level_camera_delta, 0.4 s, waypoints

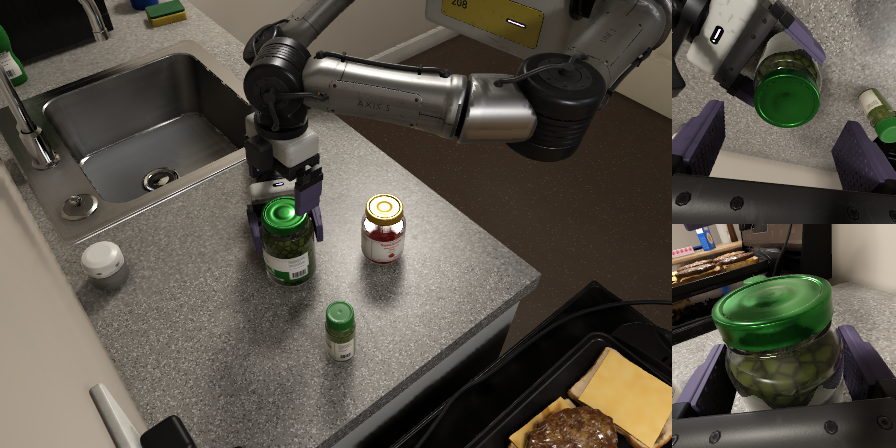R -93 658 583, 22 0 -98, -98 0 -22, 85. L -90 551 584, -7 100 -3, 68 3 -74, 94. Base. Camera 740, -2 74 68, 100 3 0

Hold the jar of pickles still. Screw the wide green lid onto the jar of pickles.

R492494534500500500509 L525434512494467527500 B500500500
